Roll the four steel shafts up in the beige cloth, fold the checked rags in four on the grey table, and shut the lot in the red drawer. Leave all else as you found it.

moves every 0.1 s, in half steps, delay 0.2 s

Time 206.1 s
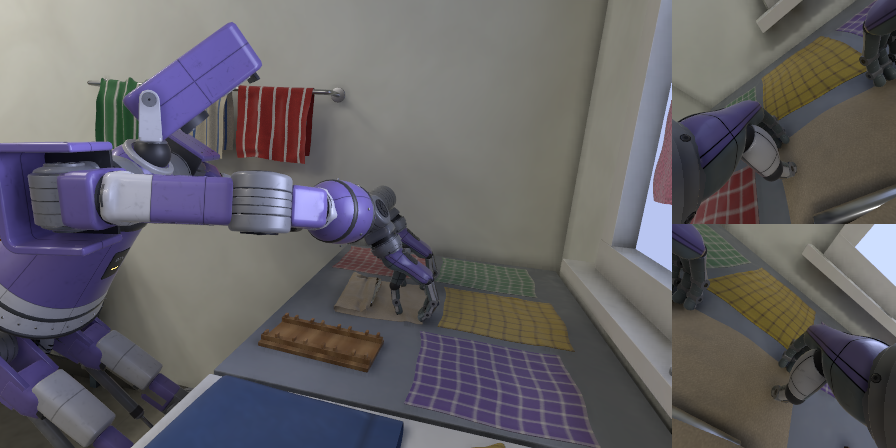C513 R551596464500600500597500478027t515525624i521568625m504568625r487569621e479534412 L560595508500600500402500518027t515475624i521433625m504433625r487433622e476565554

Rt500505500i500495500m500496500r500496500 Lt500496500i500505500r500506500
Rt500505500i500495500m500496500r500496500 Lt500496500i500505500m500505500r500506500
Rt500506500i500495500m500496500r500496500 Lt500495500i500505500m500505500r500506500
Rt500506499i500495500m500496500r500496500 Lt500495500i500505500m500505500r500506500
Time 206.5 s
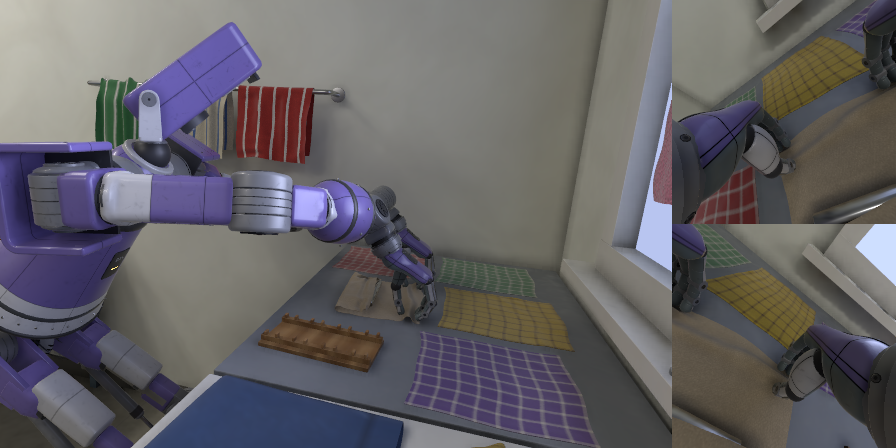C513 R551596465499600500598501478018t515529625i521562625m504563625r487564621e479534412 L560595508500600500402500518018t515471624i521439625m504438625r487440622e476565554

Rt500507499i500495500m500495500r500496500 Lt500494500i500505500m500505500r500506499
R501506499t500507499i500495500m500495500r500496500 Lt500494500i500505500m500505500r500506499
Rt500505500i500495500m500495500r500496500 Lt500493499i500505500m500505500r500506500
Rt500505500i500495500m500495500r500496500 Lt500492499i500505500m500505500
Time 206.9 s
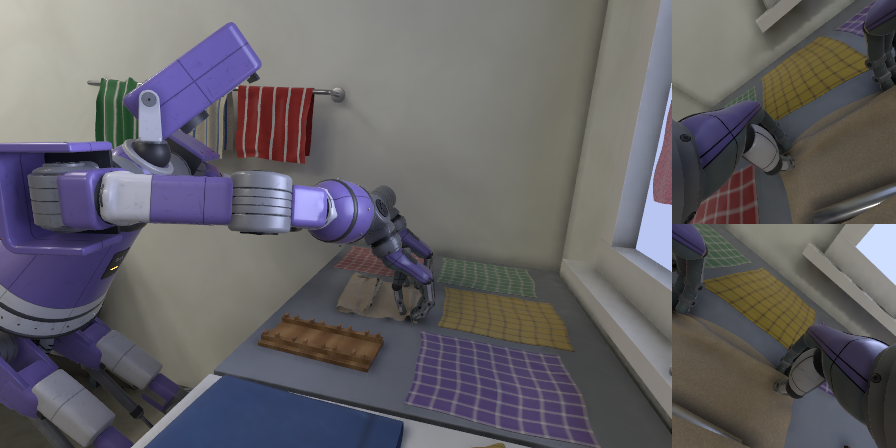C513 R551596465499600500598501478007t515535624i521556625m504558625r487559621e479534412 L560595508500600500402500518008t515468625i521445625m504444625r487448622e476565553

Rt500505500i500495499m500495500r500496500 Lt500492499i500506499m500505500
Rt500506500i500495499m500495500r500496500 Li500505499m500505500
Rt500503499m500495500r500495500 Lt500493500
Rt500505498i500498499m500500499r500494500 Lt500492499
